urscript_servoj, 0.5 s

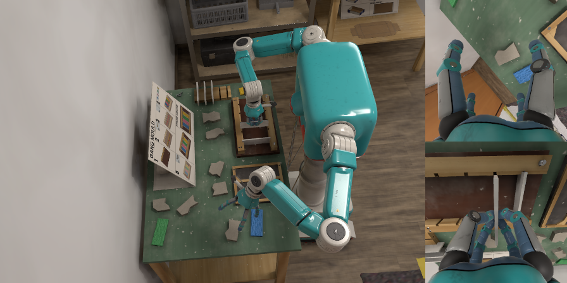R joints 72 27 -65 117 79 -97 53, 318 -36 90, -1 4 -100, 68 73 2, 5, tips 0 -9 123, 9 0 123, 0 10 122, -10 0 122. L joints 20 85 -13 133 -116 87 -41, 399 426 145, 43 18 -89, 4 -98 -18, 126, tips 0 73 123, 73 0 123, 0 -73 123, -73 0 123. Torso joints 445. Base. Camera 349 1031 1509, 9 -56 -82, -99 -1 -11
servoj([1.2642, 0.4767, -1.1408, 2.0497, 1.3715, -1.7011, 0.9317]) # right
rq_move(244) # right
set_thumb([0.000, -0.009, 0.123]) # right
set_index([0.009, 0.000, 0.123]) # right
set_middle([0.000, 0.010, 0.122]) # right
set_ring([-0.010, 0.000, 0.122]) # right
servoj([0.3434, 1.4806, -0.2283, 2.3178, -2.0300, 1.5271, -0.7117]) # left
rq_move(0) # left
set_thumb([0.000, 0.073, 0.123]) # left
set_index([0.073, 0.000, 0.123]) # left
set_middle([0.000, -0.073, 0.123]) # left
set_ring([-0.073, 0.000, 0.123]) # left
set_torso([0.445])
set_base([0.000, 0.000, 0.0000])

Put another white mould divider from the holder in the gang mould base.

servoj([1.2295, 0.4686, -1.1799, 2.0374, 1.3173, -1.6695, 0.9152]) # right
rq_move(255) # right
set_thumb([0.000, 0.011, 0.109]) # right
set_index([-0.021, -0.002, 0.100]) # right
set_middle([0.001, -0.017, 0.101]) # right
set_ring([0.018, -0.002, 0.101]) # right
set_base([0.000, 0.000, -0.0002])
